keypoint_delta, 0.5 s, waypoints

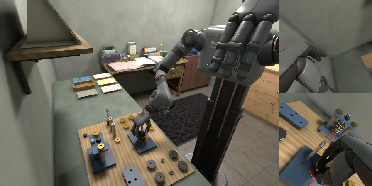R 21 598 625, 0 100 -1, -89 -1 -46, 38, tips 17 19 124, 26 73 124, 6 74 124, -13 42 56. L 192 88 296, 0 100 0, 76 0 65, 96, tips 17 13 122, 29 -106 123, 6 -107 125, -18 -107 121. Base. Camera 674, 1 48 88, 100 -1 0

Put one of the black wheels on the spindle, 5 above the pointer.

R500518500487500493514500507t501513498i499494499m500493498r500500500 L500500500 B500500500
